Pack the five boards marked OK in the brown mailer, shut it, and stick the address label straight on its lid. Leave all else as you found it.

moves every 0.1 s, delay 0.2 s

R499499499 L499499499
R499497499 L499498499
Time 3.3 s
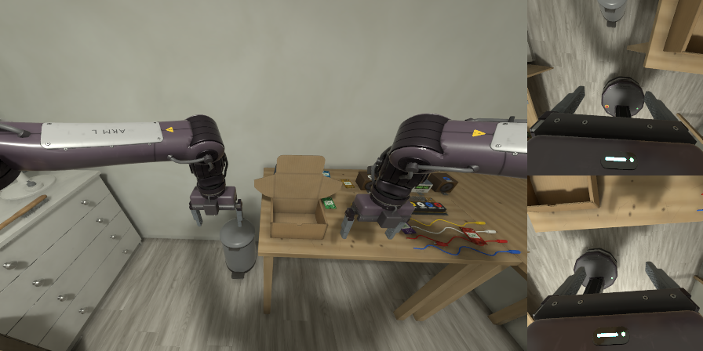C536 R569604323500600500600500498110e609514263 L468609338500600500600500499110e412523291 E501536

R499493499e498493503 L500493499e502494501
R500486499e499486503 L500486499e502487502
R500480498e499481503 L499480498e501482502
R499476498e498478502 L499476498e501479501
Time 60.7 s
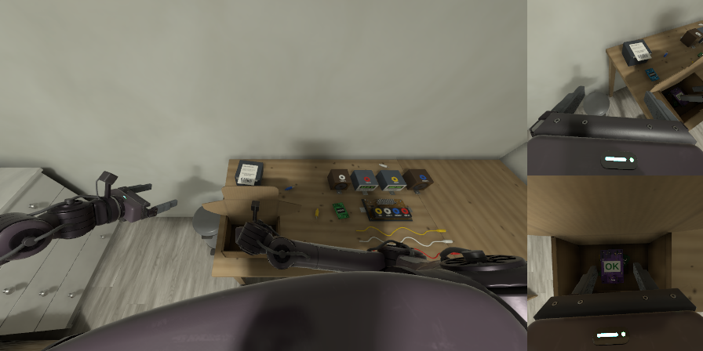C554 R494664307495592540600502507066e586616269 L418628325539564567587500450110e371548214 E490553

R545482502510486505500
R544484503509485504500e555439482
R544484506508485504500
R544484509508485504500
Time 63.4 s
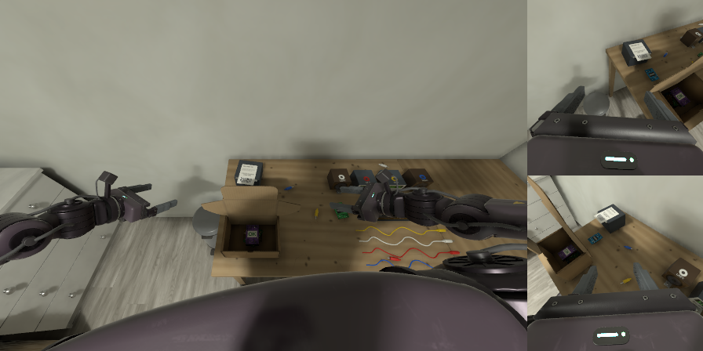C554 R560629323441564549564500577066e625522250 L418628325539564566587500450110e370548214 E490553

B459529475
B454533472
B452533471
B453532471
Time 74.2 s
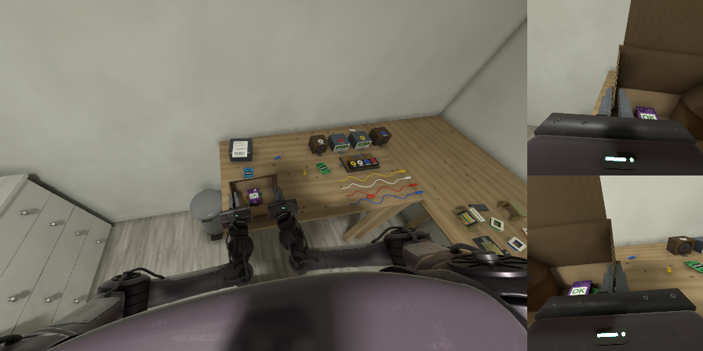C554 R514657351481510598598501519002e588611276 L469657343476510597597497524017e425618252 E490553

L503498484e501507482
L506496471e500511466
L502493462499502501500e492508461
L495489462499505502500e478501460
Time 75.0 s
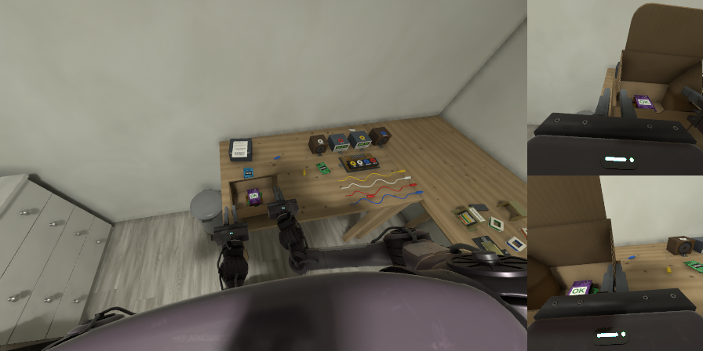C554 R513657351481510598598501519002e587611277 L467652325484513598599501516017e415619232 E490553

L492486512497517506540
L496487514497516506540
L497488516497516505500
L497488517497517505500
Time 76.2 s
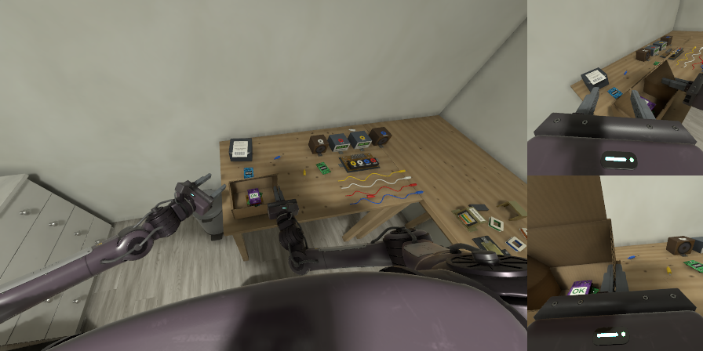C554 R514657351481509598598501519002e588611276 L459631343550531581579521443058e377580236 E490553

L515482512496516507500
L519481512497516506500
L522483510497517506500e509492534
L524485507497517506500e512492536
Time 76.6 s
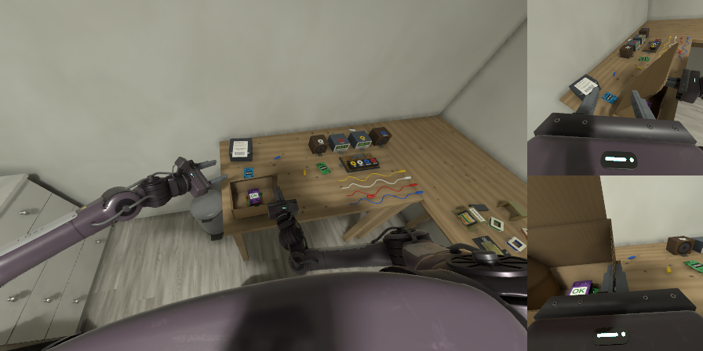C554 R514657351481509598598501519002e588611276 L464623350564541565561524424058e377576244 E490553

L525489503497516506500e514493534
L524495499498516506500e515493532
L520502494498515505500
L515507491497512505500
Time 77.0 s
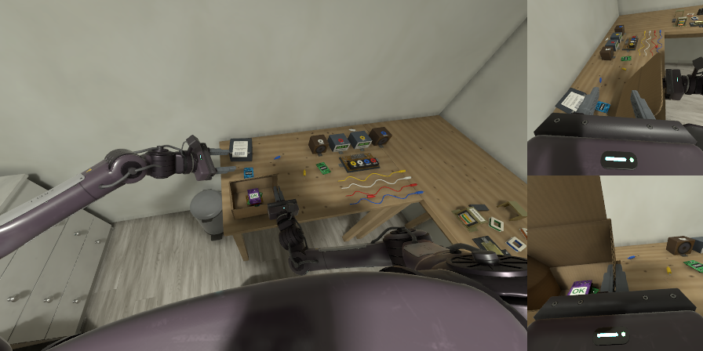C554 R514657351481509598598501519002e588611276 L474617353574550545537525411058e381573259 E490553

L509505493498507503500
hold
hold
L499500499
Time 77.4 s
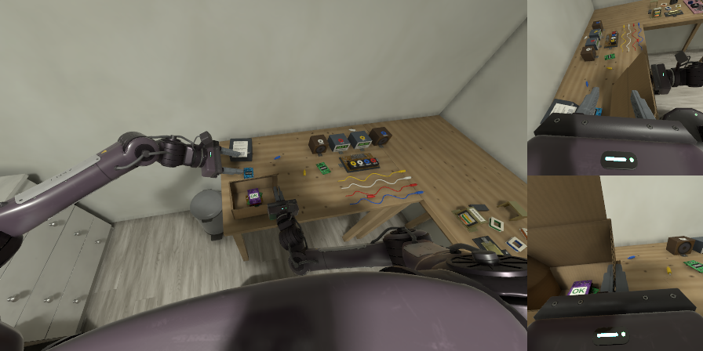C554 R514657351481509598598501519002e588611276 L481619351578556530519524405058e386571267 E490553

hold
hold
L501502494
L502505489
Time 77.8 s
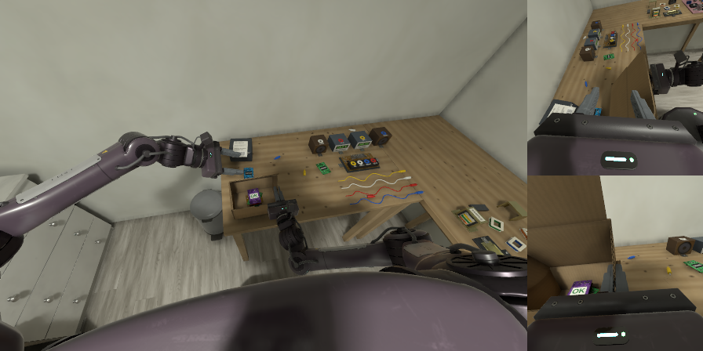C554 R514657351481509598598501519002e588611276 L481619351578556529519524405058e386571267 E490553

L503507486
L504509485
L503512484
L503515484500500500500
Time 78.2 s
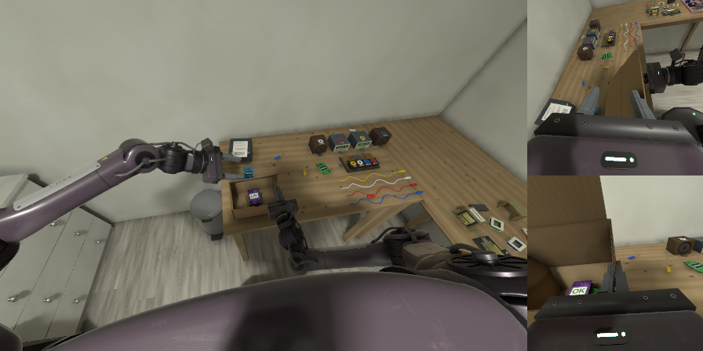C554 R514657351481509598598501519002e588611276 L482621346577556530519524405058e385572265 E490553

L503520486
L502523488
L501525494
L500525499
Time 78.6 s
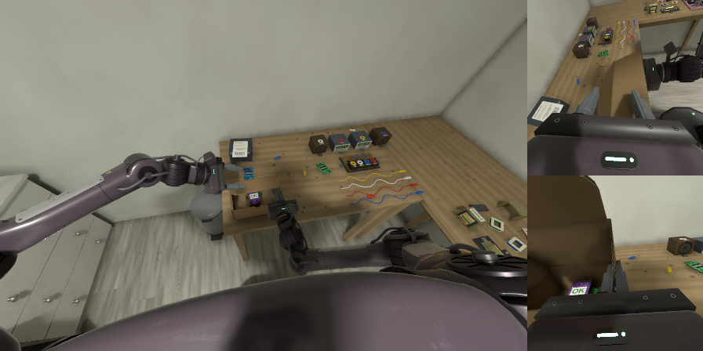C554 R514658351481509598598501519002e588611276 L483628341578555530520524405057e384575261 E490553

L500522503
L499518506499500500500
L497516510492500499500
L497515513485500498500
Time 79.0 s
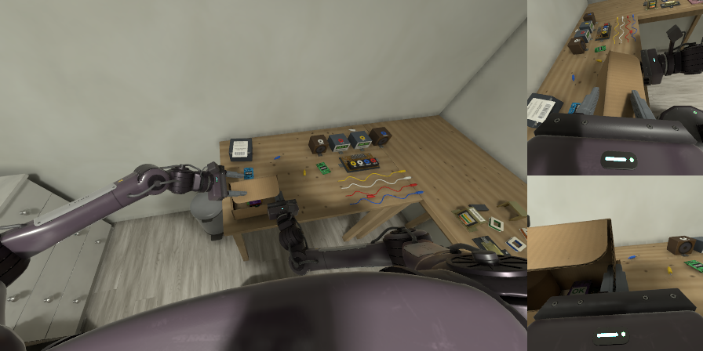C554 R514658351481509598598501519002e588611276 L483638341578555529519523405058e385579261 E490553

L498513512481499497500
L499510508482499497500
L500505504489500498500
hold
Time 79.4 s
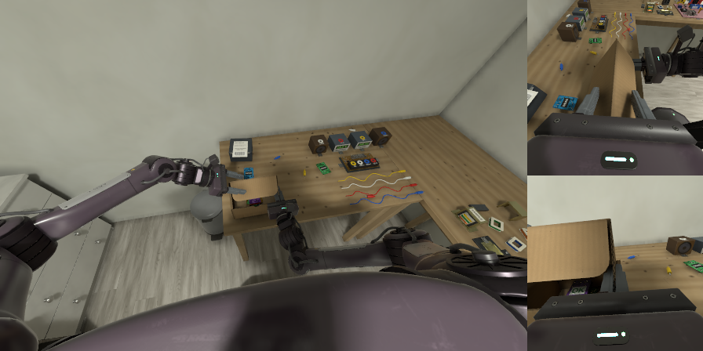C554 R514657351481510598598501519002e588611276 L482644346580557516520500402058e391580268 E490553

hold
hold
R500500498499500500513
hold
hold
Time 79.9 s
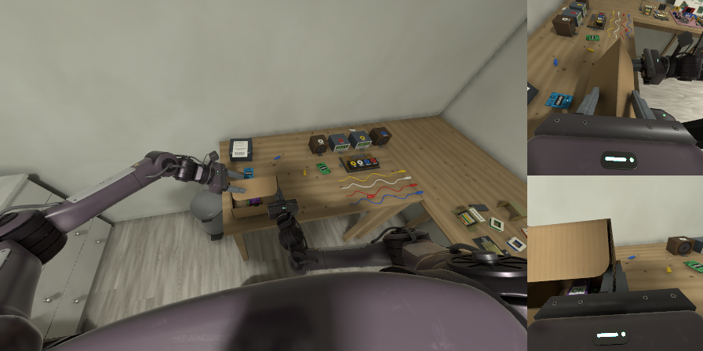C554 R514657351481510598598500519002e588611276 L482644346581557512519494402058e394580272 E490553

hold
hold
hold
R501500496
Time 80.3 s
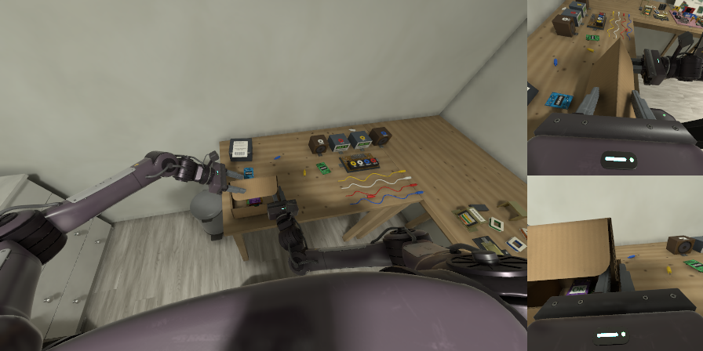C554 R514658351481510598598501519015e588611276 L482644346581557512519494402059e394580272 E490553

R503502488e502504488
R505502477e506507477 L501501500500499501494
R507499467e509507472
R507496466e509505472 Le501497503
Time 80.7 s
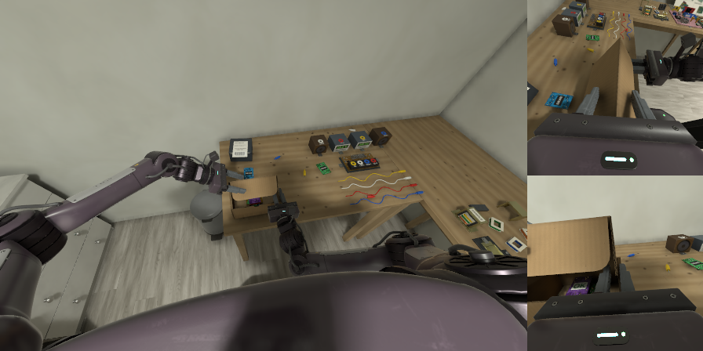C554 R515659347481511598598501519015e589612273 L482645346581557512520494402059e394580271 E490553

R505496472e507503476 L500500499500500500500
R504498482e504502484 L501501498502500500500
Re501501493 L501504496505500501500
L501507493509500502500
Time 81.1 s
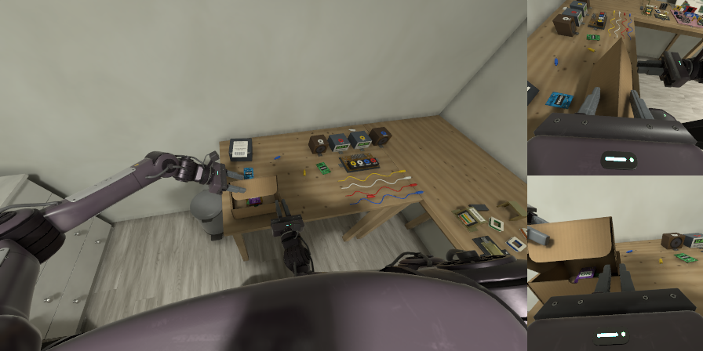C554 R517657334481511598598501519015e592614262 L481644346581557513520494402054e394579272 E490553

L502510491513500503500
L502512490516500503500
R500499499 L502514490517500503500
L501515491517500504500
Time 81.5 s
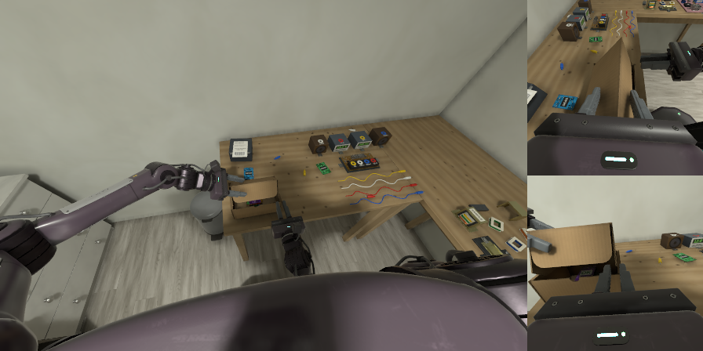C554 R517657334481511598598501519015e593614260 L482647344580557521520508402053e391581267 E490553

L501515492517500504500
L501513494514500503500
L500510495511500503500
L500507495505500502514
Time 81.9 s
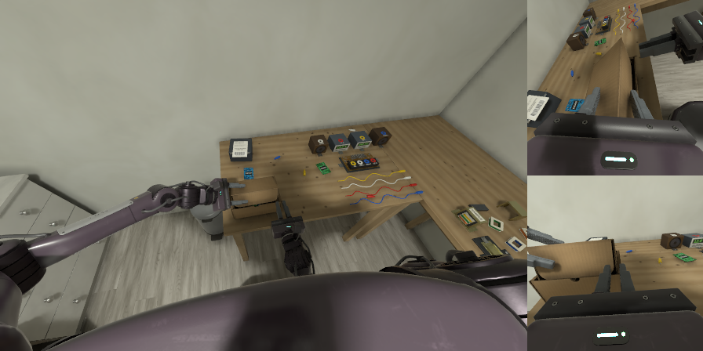C554 R517657334481511598598501519015e593614260 L483654341577552537519536409054e388585260 E490553

L500505493498501501500
L500503492492502500500
L501500494488501498500
L501497498486500497500
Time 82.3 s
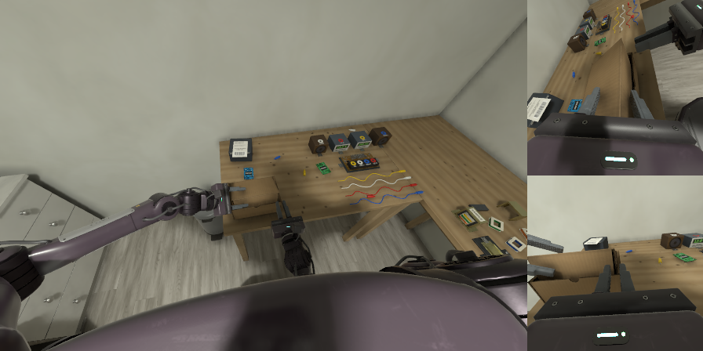C554 R517657334481511598598501519015e593614260 L483656338576552538517540410055e387587258 E490553

L501498498484500497500
L501501497484500498500
L501504496484500498500
L501506497484500498500
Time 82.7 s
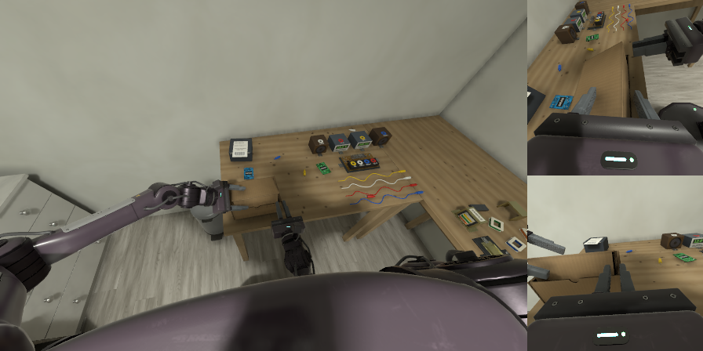C554 R517657334481511598598501519015e593614260 L483656337579556526518519403068e389586261 E490553

L500507497485500498500
L500507498488500498500
L501507498492500498500
R496499505500499498538 L501506498495501499500
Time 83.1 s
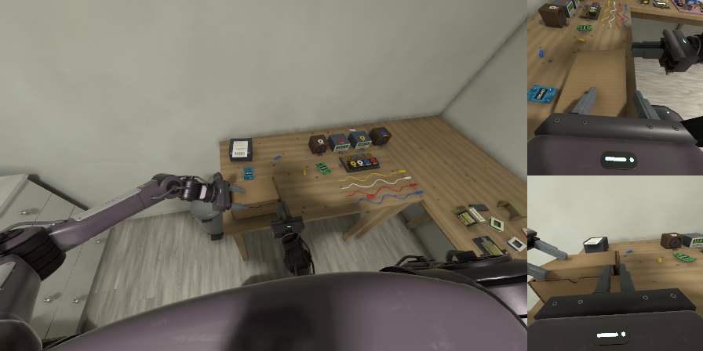C554 R517657334481511598598501519015e593614260 L483658337581557513519496402068e393586266 E490553

R488498516501496492500e497502502 L500506498
R484496523501494488500 Le502498504
R484495524501494486500
R488495519501495488500 L500501499
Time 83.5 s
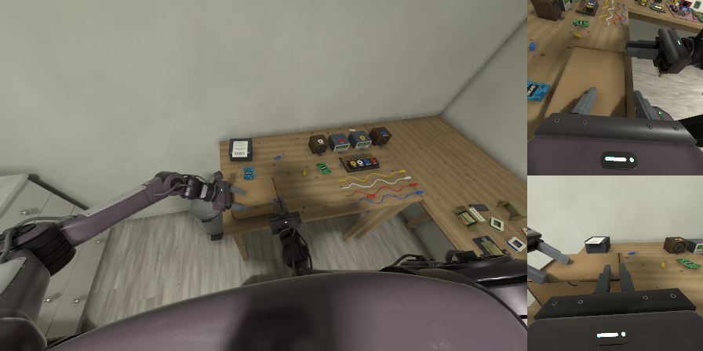C554 R513657339479512597597493522015e592614260 L483660337582557509518490402068e395586269 E490553

hold
R500499500
R500499498500500500500
hold
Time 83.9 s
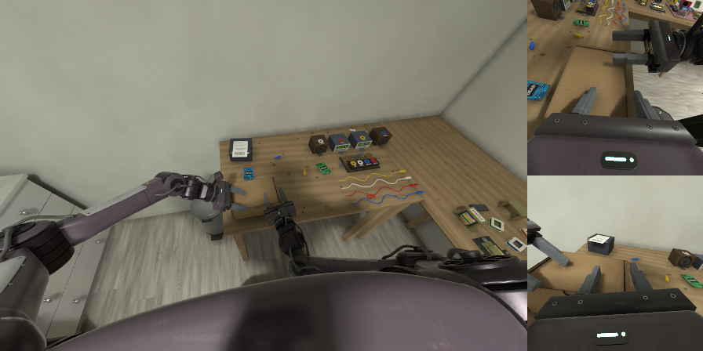C554 R510655345475514596594480527053e592613265 L483660336582557509518490402068e395586269 E490553

hold
hold
hold
R501500499
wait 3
R495496509501497493500 L498487499498497506500
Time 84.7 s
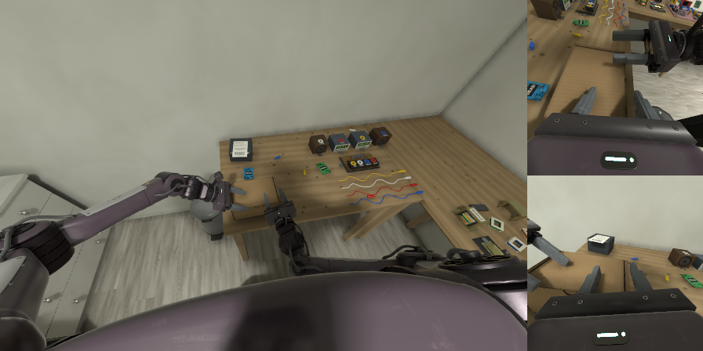C554 R510655345475514596594480528053e592613265 L483660336582557509518490402068e395586269 E490553

R489493519502494486500 L496474500497495511460
R486492523502494484500 L491470504498494514460
R486492522501494484500 L485476506497493516460
R485492522501493484500 L479487509496493516460
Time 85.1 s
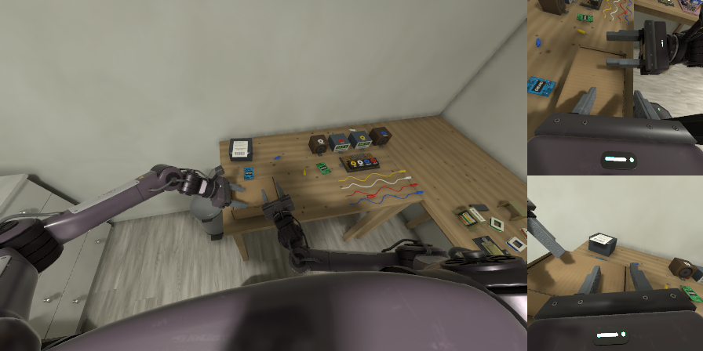C554 R506654350472516595589466532053e592612268 L482653337575566511524489403067e393582268 E490553

R486493522501493484500 L474498511496493517460
R485494523501494484500e494491522 L472503512496493517468
R484494523501493484500 L471503512496493517500
R483496523500493484500 L470503511496493517500
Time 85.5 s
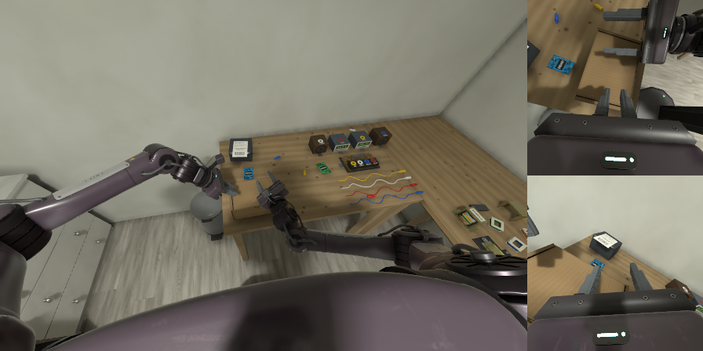C554 R500651361467522592574445539053e591610276 L472649341554583514537492407011e391575272 E490553

R483498522500493485500 L470501511497494516500
R483499522500493485500 L471496511498495514500
R482501522500493484500 L475493509498495511500
R482503523500493484500 L485494505499497507500
